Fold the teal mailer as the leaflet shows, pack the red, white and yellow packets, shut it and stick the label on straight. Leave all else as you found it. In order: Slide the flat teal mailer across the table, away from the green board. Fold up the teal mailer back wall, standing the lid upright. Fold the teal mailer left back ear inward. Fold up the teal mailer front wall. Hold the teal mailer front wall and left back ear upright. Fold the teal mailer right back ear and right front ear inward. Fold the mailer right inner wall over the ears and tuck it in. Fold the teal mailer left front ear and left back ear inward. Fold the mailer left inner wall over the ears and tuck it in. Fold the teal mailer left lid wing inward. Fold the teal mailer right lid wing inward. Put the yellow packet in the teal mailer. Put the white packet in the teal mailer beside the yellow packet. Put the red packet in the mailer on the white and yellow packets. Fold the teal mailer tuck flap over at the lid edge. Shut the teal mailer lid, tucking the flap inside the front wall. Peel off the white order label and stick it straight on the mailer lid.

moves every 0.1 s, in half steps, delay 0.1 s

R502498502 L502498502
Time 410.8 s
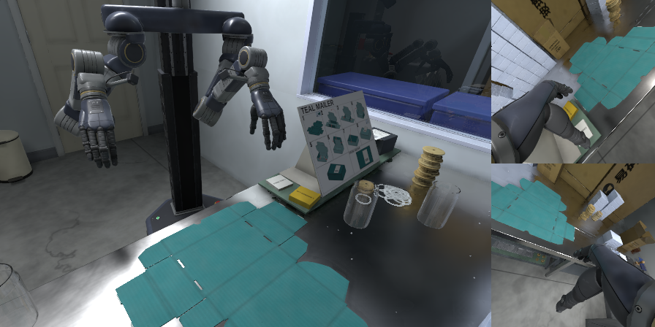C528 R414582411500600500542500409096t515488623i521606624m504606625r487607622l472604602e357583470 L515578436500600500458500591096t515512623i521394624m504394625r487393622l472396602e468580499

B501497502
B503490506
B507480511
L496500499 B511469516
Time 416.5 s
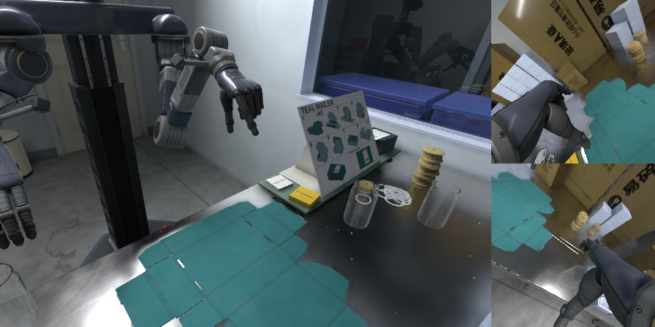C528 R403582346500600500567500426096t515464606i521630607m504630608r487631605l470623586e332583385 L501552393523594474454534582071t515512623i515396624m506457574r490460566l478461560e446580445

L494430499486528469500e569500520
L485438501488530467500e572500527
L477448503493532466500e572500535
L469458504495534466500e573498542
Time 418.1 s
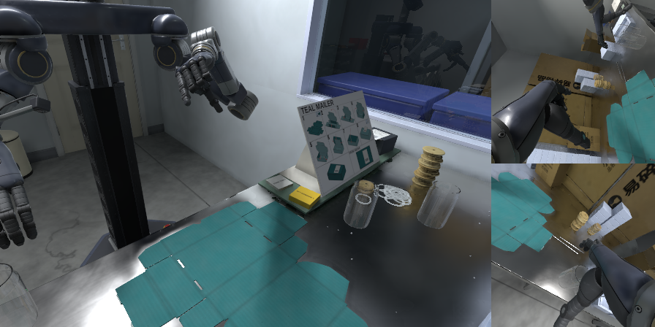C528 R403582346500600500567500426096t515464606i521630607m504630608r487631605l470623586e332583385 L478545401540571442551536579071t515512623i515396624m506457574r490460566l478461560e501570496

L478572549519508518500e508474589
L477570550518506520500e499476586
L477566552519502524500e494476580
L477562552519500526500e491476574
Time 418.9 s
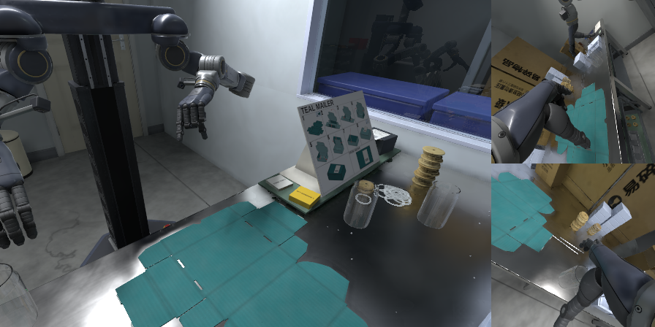C528 R403582346500600500567500426096t515464606i521630607m504630608r487631605l470623586e332582385 L466574423509592462541531586071t515512623i515396624m506457574r490460566l478461560e499560532

L481526535510494522500e482484537
L482520529508494520500e485486532
L485516525507496516500e487490526
L488510520506496511500e490492518
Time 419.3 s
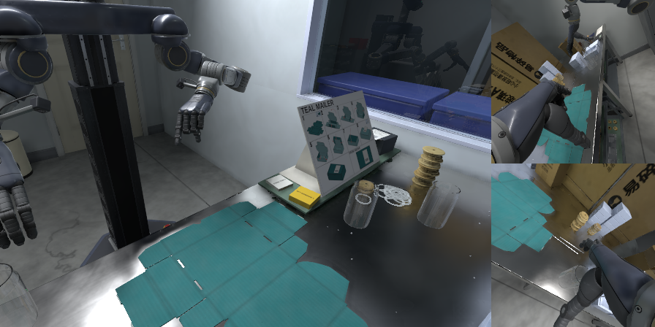C528 R403582346500600500567500426096t515464606i521630607m504630608r487631605l470623586e332583385 L462580431495595469532531589071t515512623i515396624m506457574r490460566l478461560e495557542

L493506513504496509500e494494511
L496502507e497496505
hold
L498500502
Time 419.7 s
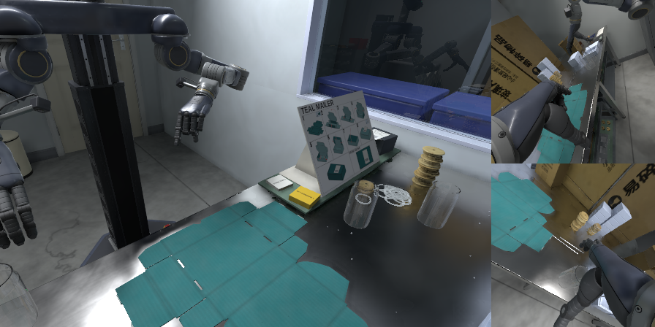C528 R403582346500600500567500426096t515464606i521630607m504630608r487631605l470623586e332583385 L460581433491595471529531591071t515512623i515396624m506457574r490460566l478461560e493556545

hold
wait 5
R534502505492486500500 L497506504498502502500t500495501i500505501
R568506508485472501500 L495514503495502503500t500488501i500512501
R580506508484468501500 L496518501493502503500t500487501i500512500
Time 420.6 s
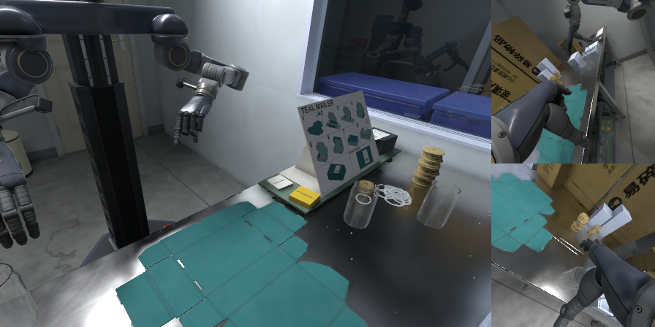C528 R406582346500600498570498429096t515464606i521630607m504630608r487631605l470623586e333582385 L460582433490595470529531590069t515511623i515398625m506457574r490460566l478461560e492556546

R580506506484468501500 L496518501494502501500t500489498i500508498
R578506508484468501500 L494518501496502501500t500490492i500509487
R576508507482468500500e527488477 L494518501495502503500t500487484i500511482
R578506508482468498500 L494518501493502503500t501489492i500506497r500500499
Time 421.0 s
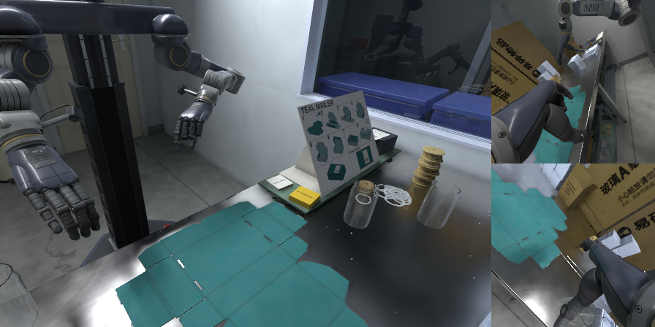C528 R424584347501599486586492449096t515464606i521630607m504630608r487631605l470623586e340581379 L459586433488593466530536589044t515494622i515414622m506457574r490460566l478461560e488560548

R578506508484468499500 L495518503494500501500t500488497i501509499m500500497r500500497l500500498
R576508507484466501500 L493518503496502501500t500499496i500501497m500499500r500501500l501500500
R576508507484466501500 L494516501495502503500t500495496i501507494m500500499r500500499l501500499
R576506507484468499500 L496516501493502503500t501489495i502511495m500500497r500500497l500500498
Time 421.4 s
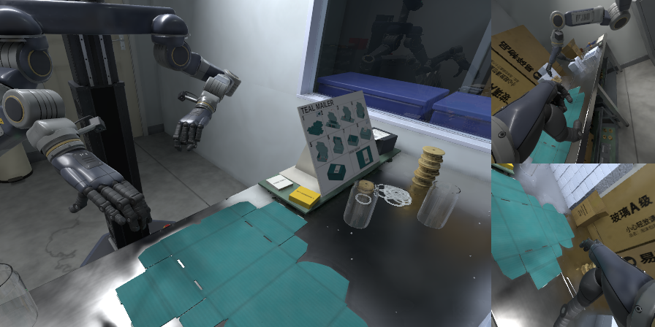C528 R442585348505596474596488474096t515464606i521630607m504630608r487631605l470623586e347578374 L458590433487592463530540587025t516481612i516425613m506457573r490460565l479461559e483563550

R576508507482468498500 L496518501494502501500t500503497i500497497m500500501r500500501l500500501
R576512507482468498500e539480481 L494520501496502501500t500507498
R576516507484468499500 L494520501493504503500r500500502
R574524505484468501500 L494520501493506503500
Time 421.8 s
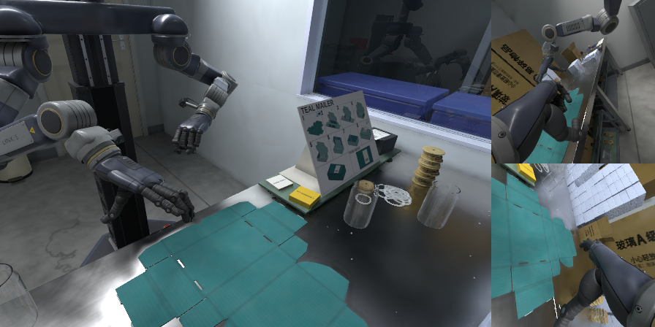C528 R460588349513592464599486500096t515464606i521630607m504630608r487631605l470623586e357574370 L457594433485590459531544584025t516481607i516425608m506457574r490460565l479461559e479566552

R576532506484468501500 L493520503493508503500
R576534506484468499500 L493522503493508503500
R574536505484468499500 L494522501493506503500e486514499
R574534505484468501500 L492524498491506504500e492510498
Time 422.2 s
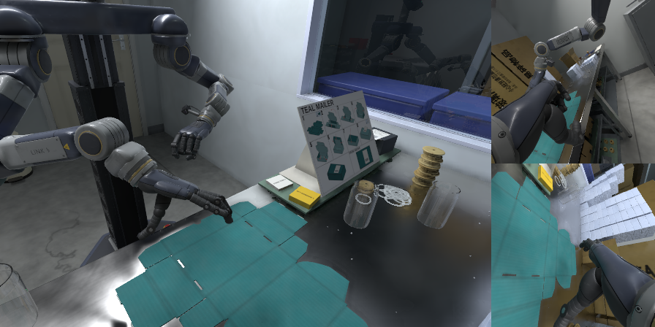C528 R478594350522587457596488526096t515464606i521630607m504630608r487631605l470623586e367570368 L456599433480587455534549580030t516484607i516422607m506456574r490460566l479461560e475570552

R574532505484468501500 L494528499491506504500e495510497
R574524505482468498500 L496540497489504504500e482520496
R574518505482466498500 L495550495487502505500e469532494
R575516503484466499500 L495554493486500507500e463538490
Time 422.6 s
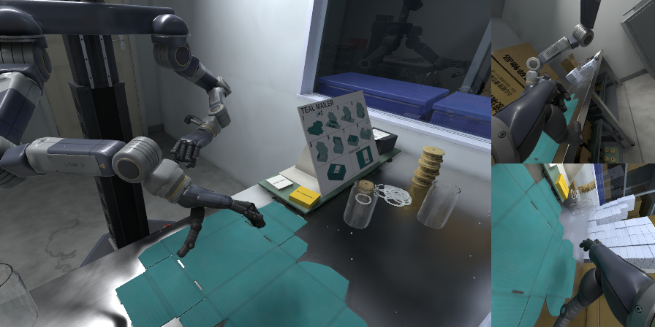C528 R496601351533582453586494550096t515464606i521630607m504630608r487631605l470623586e381566368 L455606432476583449536556575030t516484607i516422607m506456574r490460566l479461560e472573552

R569514504486470499500 L495550493486500507500e466536487
R542508505490482500500 L496530497e482520490
L498508500498500500500e497506495
Le502500498
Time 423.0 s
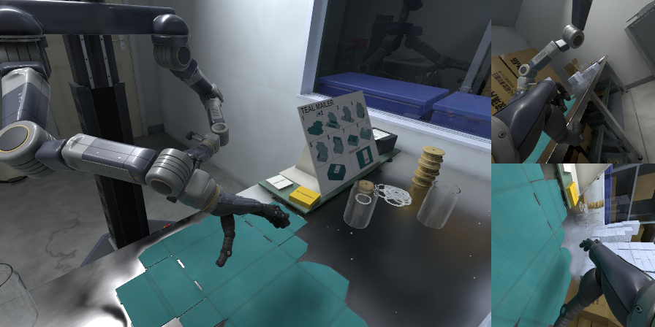C528 R511604352543577453574500567096t515464606i521630607m504630608r487631605l470623586e395562373 L454616430472576442533564569030t516484607i516422607m506456574r490460566l479461560e465579550

R494498499
hold
hold
hold
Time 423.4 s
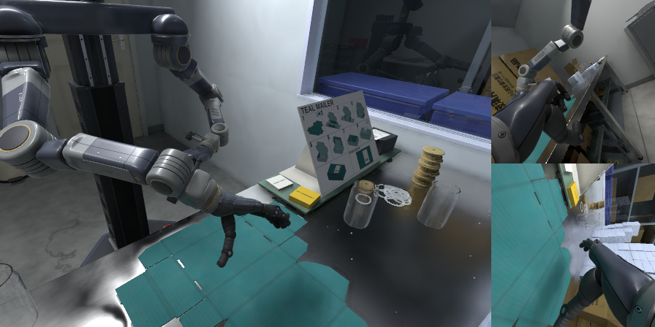C528 R510604352543577452574500567096t515464606i521630607m504630608r487631605l470623586e395562373 L454616430472577442533564569030t516484607i516422607m506456574r490460566l479461560e465579550

R496498501
L498500502
R496498501
hold
R498498502
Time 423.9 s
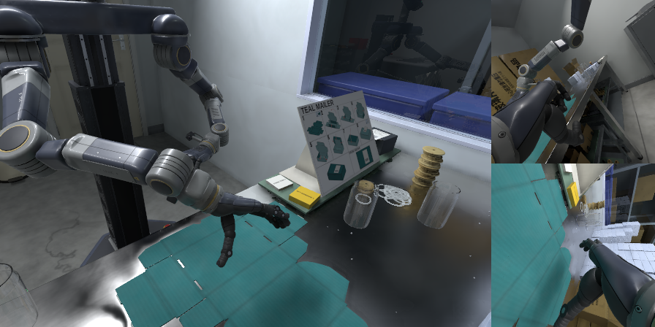C528 R510604352543577452574500567096t515464606i521630607m504630608r487631605l470623586e395562372 L454616430472577442533564569030t516484607i516422607m506456574r490460566l479461560e465579550

R498502502 L498504500
R498516502e502516500 L498516500e502518498
R498532502e502534500 L498532500e502536498
R498544500e502544502 L498544500e500544498
R498546500e503544505 L498548502e496546497
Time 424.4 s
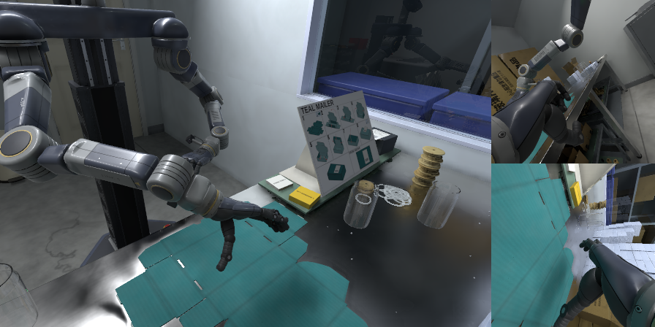C528 R510608352543577452574500567096t515464606i521630607m504630608r487631605l470623586e395566373 L454620430472577442533564569030t516484607i516422607m506456574r490460566l479461560e465583550

R498544502e504542503 L498546502e498544498
R498536502e502540500 L500538500e502540498
R498524502e500534498 L500526500e508534502
R498510500e501518496 Le506518501
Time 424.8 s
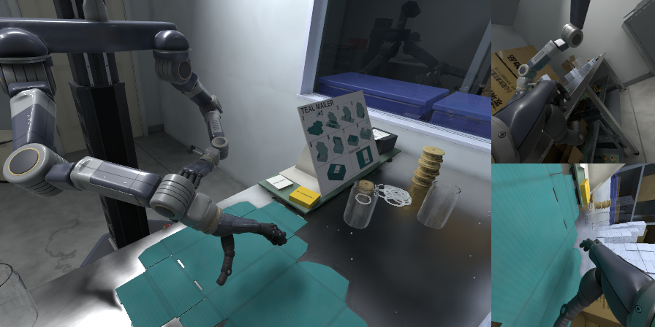C528 R510618352543577452574500567096t515464606i521630607m504630608r487631605l470623586e395575373 L454630430472577442533564569030t516484607i516422607m506456574r490460566l479461560e464593550

R498500500
hold
hold
hold
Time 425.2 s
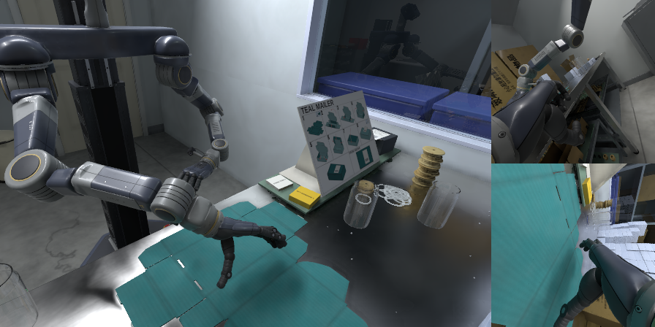C528 R510620352543577452574500567096t515464606i521630607m504630608r487631605l470623586e395577372 L454631430472577442533564569030t516484607i516422607m506456574r490460566l479461560e465595550

R501530504
R505556505
R504546503500502500500
R500524502
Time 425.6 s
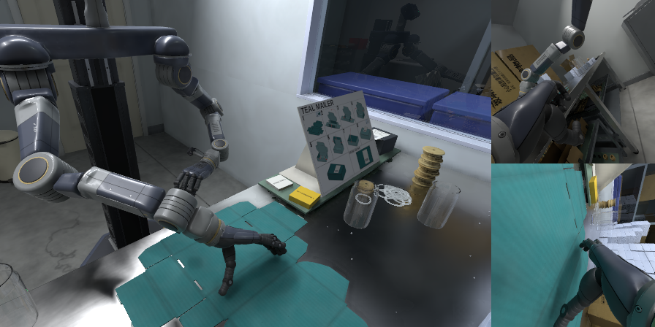C528 R511627353543577452574500567096t515464606i521630607m504630608r487631605l470623586e397580375 L454632430472577442533564569030t516484607i516422607m506456574r490460566l479461560e465595550

R498516502
R498520502
Ri503498502
R498514502t502500500
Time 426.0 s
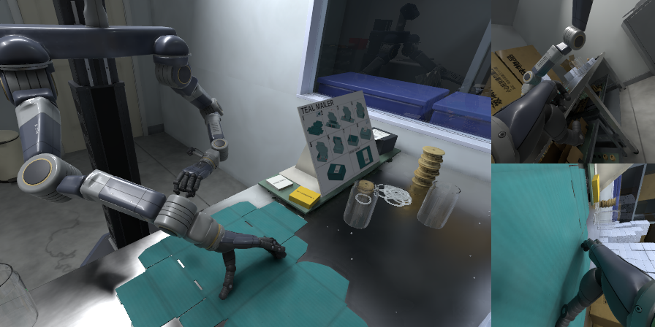C528 R511629353544576452575499567096t513463606i518632605m504630608r487631605l470623586e397582376 L454631430472577442533564569030t516484607i516422607m506456574r490460566l479461560e465595550

Ri505497503
Rt503500500
Ri506496504 B499500500
Rt504500501 B492500500
Ri507496504 B482500500
Rt506501501i508495504 B477500500
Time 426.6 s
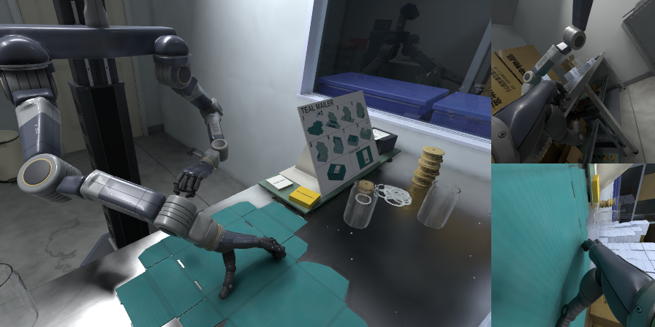C528 R511630353544576453575498566096t512463606i517631606m504630608r487631605l470623586e396582377 L453632430472577442533564569030t516484607i516422607m506456574r490460566l479461560e464595551

B483500500
Rt507500500i509495504
Rt506500500i509496503
Ri509496503
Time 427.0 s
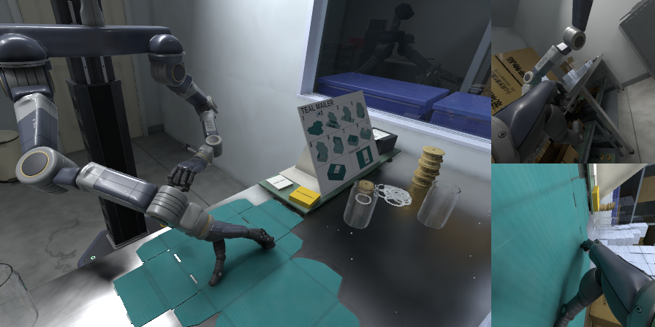C528 R505629360544576452575499566096t515464606i519630607m504630608r487631605l470623586e392582383 L448631437472576442533564569030t516484607i516422607m506456574r490460566l479461560e459595556

Rt503501501
R494518499497500504500
Rt501502501i507494504
Rt501502502
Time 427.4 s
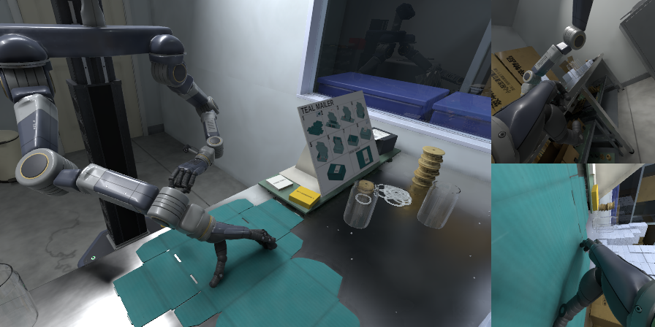C528 R506629359544576453575498566096t517463605i521631606m504630608r487631605l470623586e392582382 L449631436472577442533564569030t516484607i516422607m506456574r490460566l479461560e460595556

hold
Rt501502502i507493505
R500500500500500500500
R485502501502498500500t501503502
R461510500502494502500
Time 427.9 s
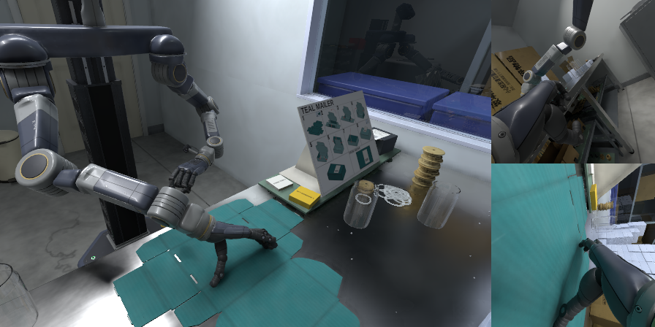C528 R506628359545576453575496566096t517463606i524629608m504630608r487631605l470623586e391582382 L449632436472577442533564569030t516484607i516422607m506456574r490460566l479461560e460595556

R445516501501494504500t501502502i503495504
R438518502501494506500i502495503
R442520506504494509500t503500501i502495503
R448522514508496510500t505499500i503495503
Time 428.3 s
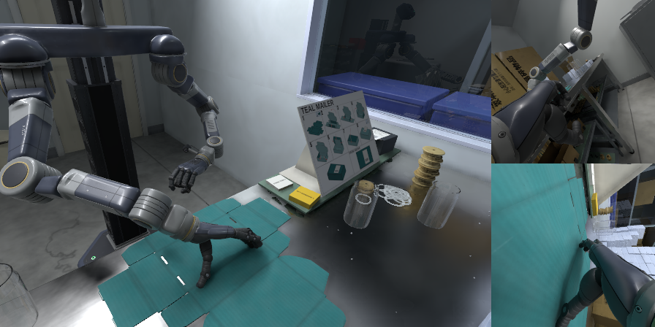C528 R496629359545578456573496569096t512465607i522629608m504630608r487631605l470623586e382586379 L449631436472577442533564569030t516484607i516422607m506456574r490460566l479461560e460595556

R454520525509498514500t507499500
R456518536513498517500t509499500e477500491
R459518541518498520500t510500500i507497502
R461518541523500525500t511500500
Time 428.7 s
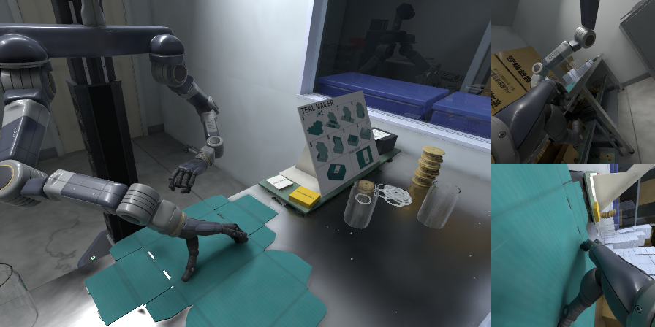C528 R487630365539585464572496569096t510464606i519628608m504630608r487631605l470623586e376587378 L449631436472577442533564569030t516484607i516422607m506456574r490460566l479461560e460595556

R463516539525500526500t512500500i508498502
R466516538527500526500t513501501
R466518536527500528500i508499501
R469518532527500528500t512501501
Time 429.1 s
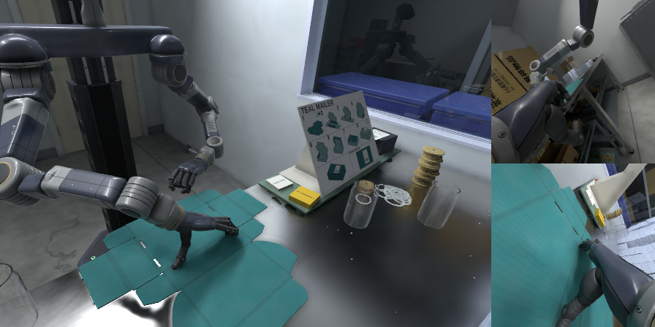C528 R480630373523595481573496568096t513463605i522627609m504630608r487631605l470623586e376585376 L449631436472577442533564569030t516484607i516422607m506456574r490460566l479461560e460595556

R472520529527500526500t512502501i506500500
R472520529528500524500
R475518523523502519500i503501500
Rt508502501i502501500
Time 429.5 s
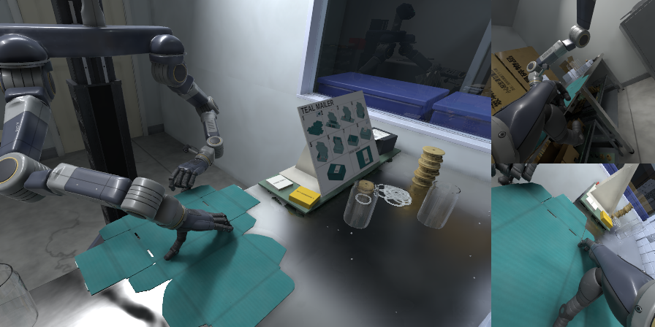C528 R475630379505600499573497568096t518462605i526628608m503631608r487631605l470623585e381582376 L449631436472577442533564569030t516484607i516422607m506456574r490460566l479461560e460595556

R491518506m501499501
Rt504503501
Rt503503502i499500500
Rt502503502m502498502 L509500486500502500500e523500486
R493518505502500500500t502503502i498500500 L526500464500504500500e552502464
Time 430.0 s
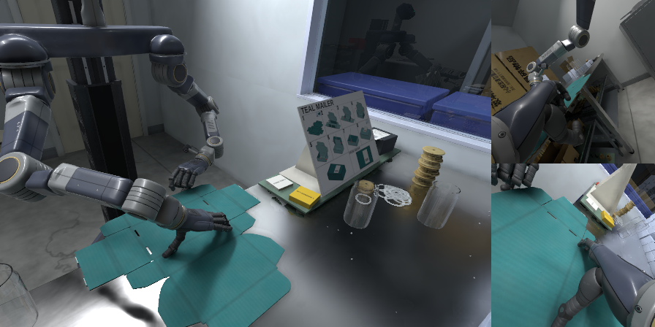C528 R474630380503600501574497567096t519462605i526629608m503631607r487631605l470624585e382582376 L449631435472577442533564569030t516484607i516422607m506456574r490460566l479461560e460595556

Rt501503502i498500500 L528492461e555498462
Ri497500499m503497502 L520476471502502498500e542490476
Rt500503502i496500499 L511456486505500495500e547470489
Rt500503502i496500500 L506436489507500493500e558452494
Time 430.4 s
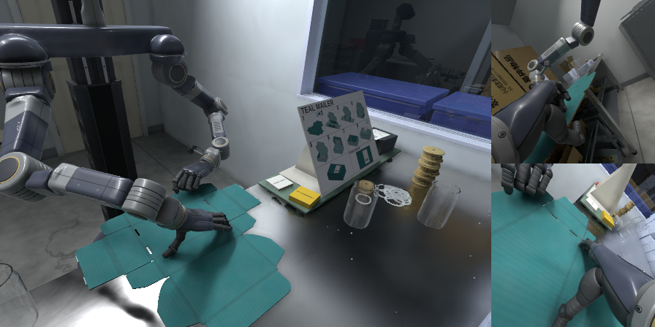C528 R474630380503600501574497567096t518462605i523629607m503632607r487631605l470624585e381582376 L454628429471578444535563569031t518485607i516422607m506456574r490460566l479461560e470594549

Rt500503502i498500500m503496503 L507422485514500493500t498500500e579432484
Rt500503502 L512412480518500491500t497500500e601398468
Ri501500500 L516410473518502491500e605374448
Rt499503502m503495503 L522412464516502491500e589364433
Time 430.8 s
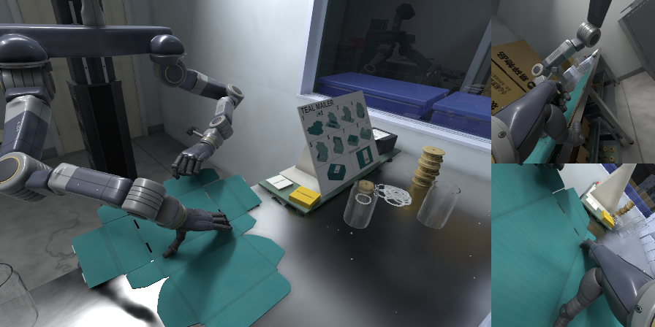C528 R474630380503600501574497567096t517462605i520630607m503632607r487631605l470624585e381582376 L456613427475584452538554575031t517485607i516422607m506456574r490460566l479461560e488578546

Rm503495504 L527416457517500489500e567368430
L532422452518500490500
Rt498504502m503494504 L534436454516500491500t499499500
L529452459514500493500
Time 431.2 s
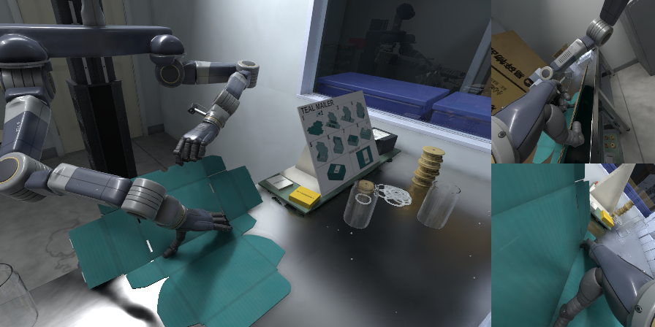C528 R474630380503600501575497567096t516462605i520630607m504632608r487631605l469624585e381582376 L464593417482592466542539582031t516485607i516422607m506456574r490460566l479461560e503549531

L508486489504500499500
Rm502493504e501506504 L475528532491500504500e490536539
Rt498504502 L460558555482500509500e476576569
Rm502492504 L460570553480500510500
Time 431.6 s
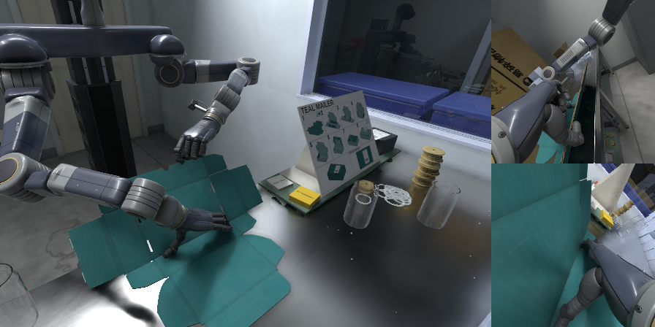C528 R474630380503600501575497566096t515463605i521630607m504632608r487631605l469624585e381582376 L463594418482592465542539582030t515484607i516422607m506456574r490460566l479461560e504546529

L466578544482500510500t500500499
Ri501499501 L472584535484500509500e422636562
Rm502492504 L473568543493500503500e436574554
Ri499500500 L469540563509502496500e474486548
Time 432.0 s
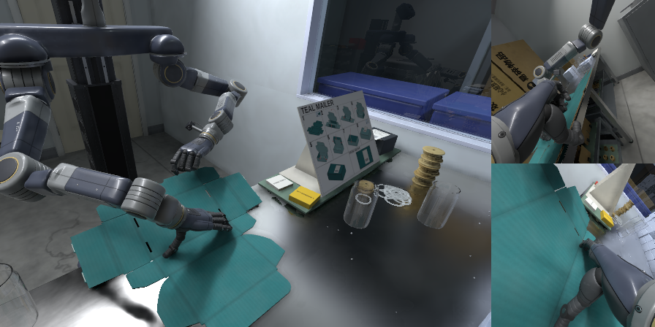C528 R474630380503600501575497566096t515463604i521630607m504632607r487631605l469624584e381582376 L455611427476585453538553576030t516484607i516422607m506456574r490460566l479461560e491573545

Ri500500499m502491504 L477518554514502493500
R494518501 L491506525t500501500
L497502505
L500500500502500500500
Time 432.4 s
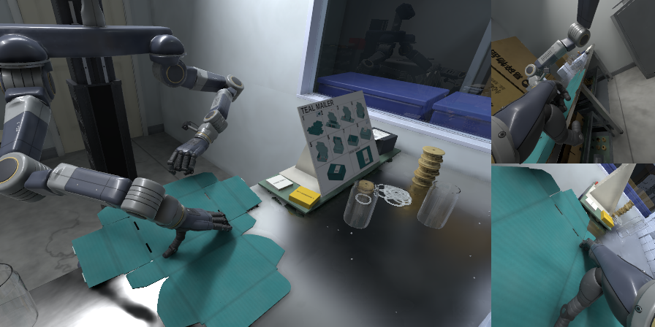C528 R474630380503600501575497567096t515463604i521629606m504631607r487631605l469624584e381582376 L452615436479588458540547578030t515484607i516422607m506456574r490460566l479461560e487570552

Ri500500501
Rm502492505
R491504502 L517486489504492499500
R486480507t498504503m501492505e487492491 L543462472513480497500
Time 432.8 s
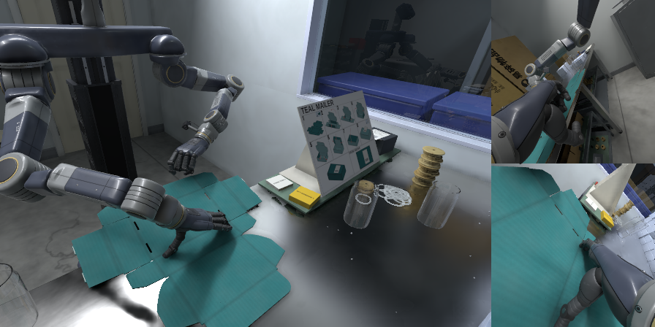C528 R474630380503600501575497567096t515463605i521630607m504630608r487631605l469624584e381582376 L452614436479589459539546579030t515484607i516422607m506456574r490460566l479461560e487569552

R480468508498498498500e478492487 L548452463513474495500e571352433
R476472507493500494500t501499500m499502499e466500489 L539454467511478494500e546362434
R472482508491500492500t502498499m499506497 L532460476509482496500e523376439
R470484508488500489500m499506496 L532464476509480498500e510414453
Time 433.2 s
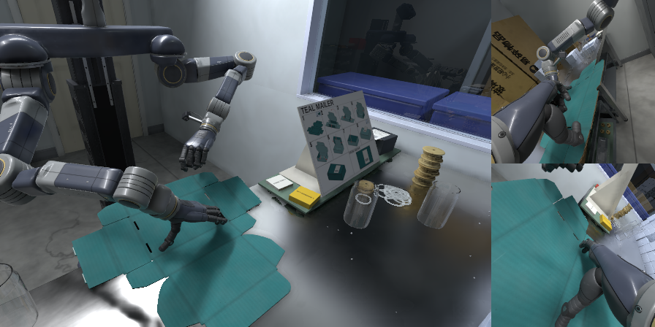C528 R470625381505600498574498567096t514466607i521629607m505625611r487631605l469624584e376581374 L463605429489593465527537589030t515484607i516422607m506456574r490460566l479461560e500543540

R466490505482500486500t501498499m499504497 L542476464511476498500e511504478
R460496504475502481500 L559488453512468500500
R458500504474502478500 L565494450514464501500
R458498504474502478500 L563494452514466501500
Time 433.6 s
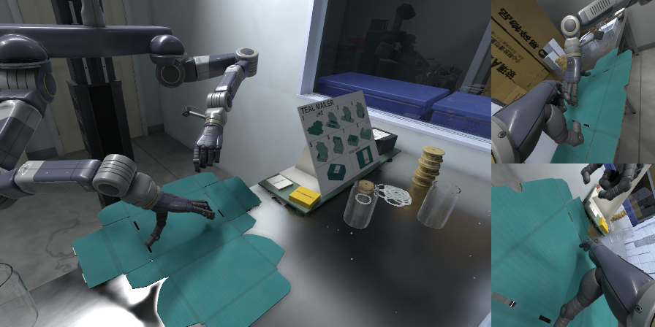C528 R463623382518597482575498567096t515464606i521629607m504630608r487631605l469624584e363586374 L474601421496596472509528595030t515484607i516422607m506456574r490460566l479461560e502538533

R458500504473502480500 L561494451514466501500e516502442
R458500504471502480500 L560494449516466501500e516490434
R462502505472502478500 L561492449514466501500e511486429
R468506506474500478500 L561494451515466499500
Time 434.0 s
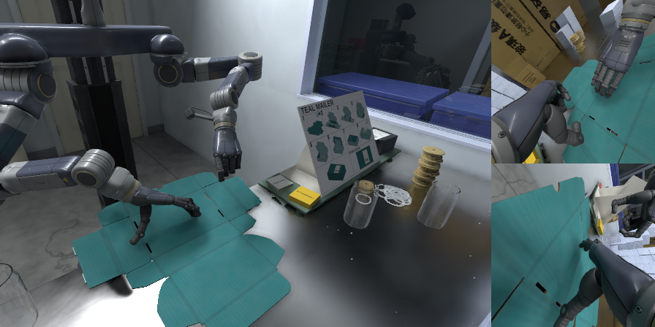C528 R454623381533587462576500566096t515463606i521629607m504630608r487631605l469624584e347594380 L489600410500599483483517597030t515484607i516422607m506456574r490460566l479461560e506540521

R476510507474500478500 L561494449515468499500
R482514509474500478500 L560496445514470501500e500490422
R484516509474500478500 L560504435510478502500e496496422
R486516507474500478500 L558510424506486501500e492512419
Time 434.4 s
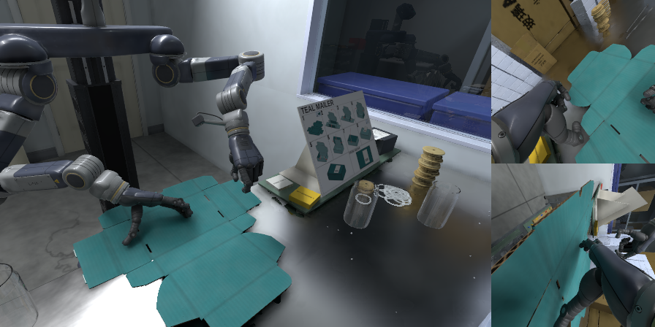C528 R450625382546571446576500565096t515463606i521629607m504630608r487631605l469624584e334603392 L503599398502600494461506592030t515484607i516422607m506456574r490460566l479461560e507537505

R491520506483500484500 L557512420504488501500e487522414
R495524505491500492500 L558514418504488501500e480522410
R498528502 L560514416504490501500
R498528502i501500500 L557512424504490501500
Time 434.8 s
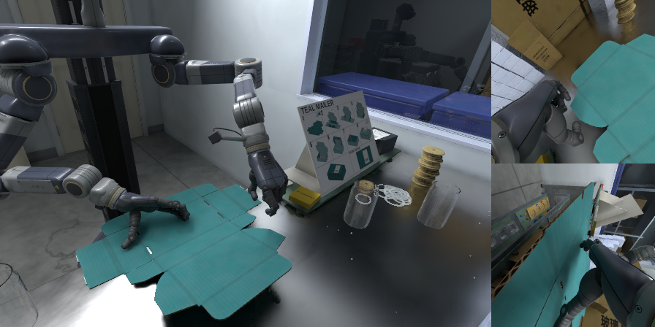C528 R449628383553558439576499565096t515463606i519630607m504630608r487631605l469624584e327607402 L516602380500600499452501588030t515484607i516422607m506456574r490460566l479461560e504540485

R498524502 L534508456
Ri505499501 L511504486
Rt506500501i506499502 L504502501498500498500
Rt508500501i507499502
